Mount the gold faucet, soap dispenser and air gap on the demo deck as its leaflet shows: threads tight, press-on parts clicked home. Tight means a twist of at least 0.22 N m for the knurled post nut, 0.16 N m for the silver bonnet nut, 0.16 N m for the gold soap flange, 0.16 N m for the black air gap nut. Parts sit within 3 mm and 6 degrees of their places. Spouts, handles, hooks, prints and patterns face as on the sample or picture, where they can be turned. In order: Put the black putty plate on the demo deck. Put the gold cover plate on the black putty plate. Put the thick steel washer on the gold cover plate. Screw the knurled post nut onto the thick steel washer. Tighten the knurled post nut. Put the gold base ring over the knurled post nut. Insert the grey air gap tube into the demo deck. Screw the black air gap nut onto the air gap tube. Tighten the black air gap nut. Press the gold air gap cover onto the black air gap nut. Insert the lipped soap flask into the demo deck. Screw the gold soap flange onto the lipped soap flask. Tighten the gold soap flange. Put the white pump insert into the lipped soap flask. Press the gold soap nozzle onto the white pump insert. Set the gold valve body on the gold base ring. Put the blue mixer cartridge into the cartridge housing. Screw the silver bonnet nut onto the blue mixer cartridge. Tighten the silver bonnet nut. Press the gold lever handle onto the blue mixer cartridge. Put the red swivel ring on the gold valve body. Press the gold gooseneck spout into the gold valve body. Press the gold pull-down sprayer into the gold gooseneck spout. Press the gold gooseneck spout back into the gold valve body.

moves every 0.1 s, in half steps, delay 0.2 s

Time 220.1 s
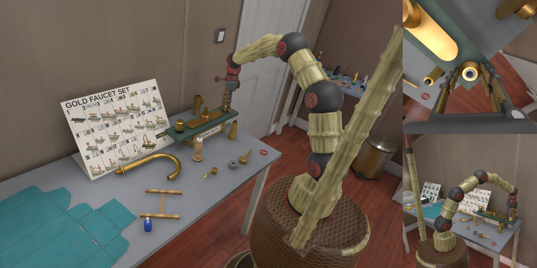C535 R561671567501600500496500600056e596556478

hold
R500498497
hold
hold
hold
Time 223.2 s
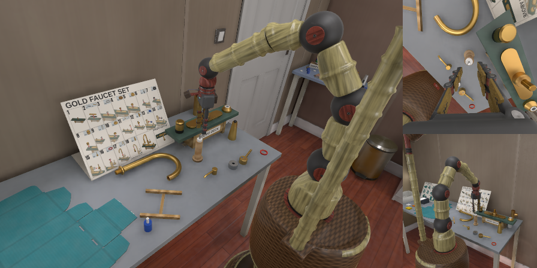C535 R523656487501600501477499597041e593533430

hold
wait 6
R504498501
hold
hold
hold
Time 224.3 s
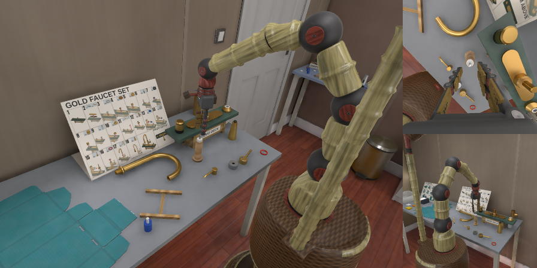C535 R522656487501600501477500597041e593533430

R500504500
R499514502
R497532500
R497542500
R498546499
R500538500500500500477
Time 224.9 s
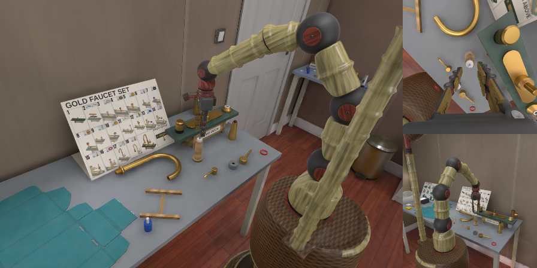C535 R522661487501600501477500597041e590535432

R503526500
R503514500
hold
hold
R503496500
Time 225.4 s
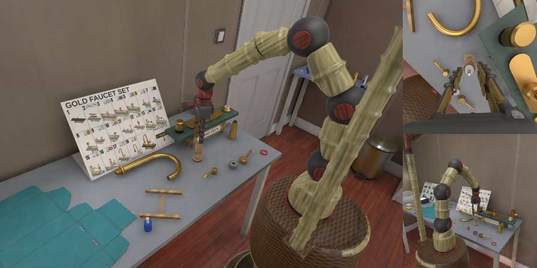C535 R521669487502600500477500597040e588537434

R503498500499500502482
hold
hold
hold
hold
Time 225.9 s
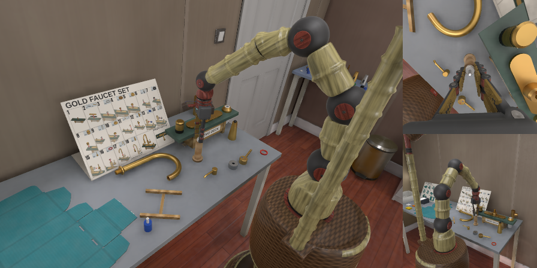C535 R521669487501600500477500597023e588537434

hold
hold
hold
R503486500
R503470500
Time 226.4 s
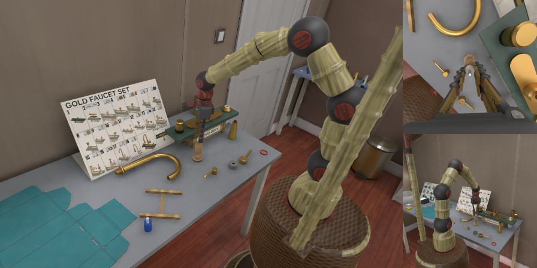C535 R521669487501600500477500597022e588537435

R503446500
R503432500
R503424500
R502424501
R502424501
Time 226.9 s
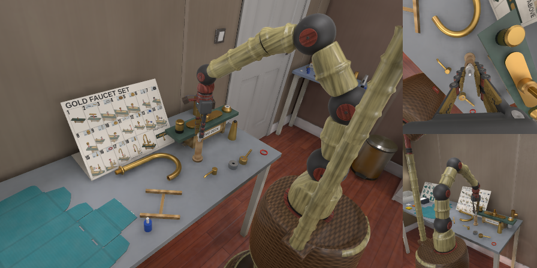C535 R521659487501600500477500597022e593533431

R502424501
R506426508500498500500
R512428517500496500500
R525446542500494500500
R535466568500494500500
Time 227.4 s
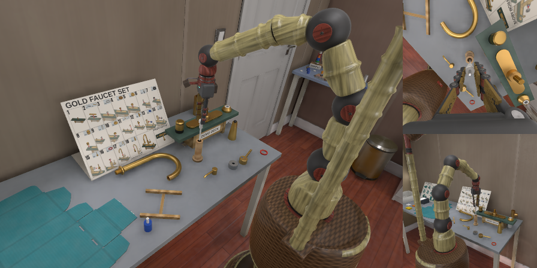C535 R522638489501600500476500597022e598529427

R544488591498492499500
R549498601500490500500
R551498605501488498500
R552490606503488500500
R552486606503490500500
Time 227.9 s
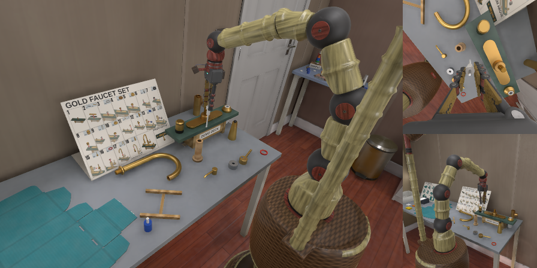C535 R531635508501600499469501595022e598531436

R554488604503490500500
R552492606503490500500
R552494606501490498500
R551492605501490498500
R549488603503490500500
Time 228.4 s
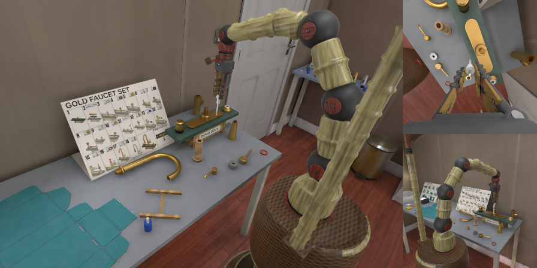C535 R545633535501600499461501592022e598536450

R549490601503490500500
R547498594503490500500
R538512576502492501500
R528520557502494501500
R519520534501496498500
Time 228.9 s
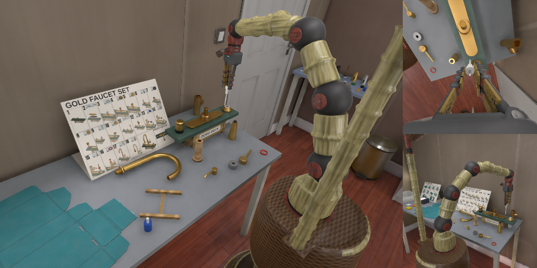C535 R558633562501600499452501588022e599544467

R510512519501496498500
R503504505
hold
hold
hold
